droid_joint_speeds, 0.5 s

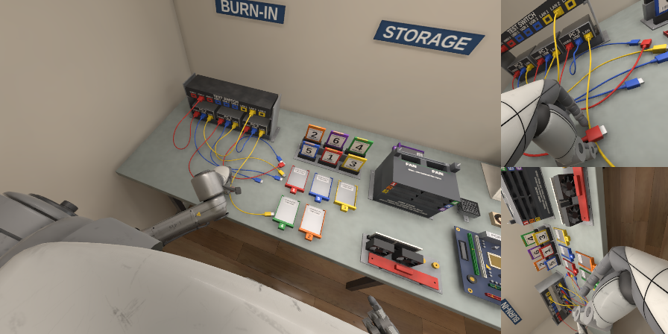R joints -62 17 4 143 95 -39 74, 229 -224 199, 62 71 32, 49 -4 -87, 9, tips 16 33 135, 16 68 135, 7 47 80, -11 44 71. L joints -5 31 -36 115 -10 -70 66, 467 261 21, 3 -8 -100, -95 -32 0, 16, tips 15 -29 134, 16 -73 135, 7 -48 79, -11 -44 71. Torso joints 903. Base. Head 22 55. Camera 117 27 747, 53 22 -82, 38 -93 0

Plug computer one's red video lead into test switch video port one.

[0.00, 0.00, 0.00, 0.00, 0.00, 0.00, 0.01, 0.92, 0.000, 0.000, 0.000, 0.000, 0.000, 0.000, 0.000, 0.000, 0.000, 0.000, 0.000, 0.000, -0.02, 0.07, 0.01, 0.02, 0.04, 0.03, 0.02, 0.85, 0.000, 0.000, 0.000, 0.000, 0.000, 0.000, 0.000, 0.002, -0.001, 0.000, 0.000, 0.000, -0.002, 0.000, 0.000, 0.000, 0.00, 0.00]
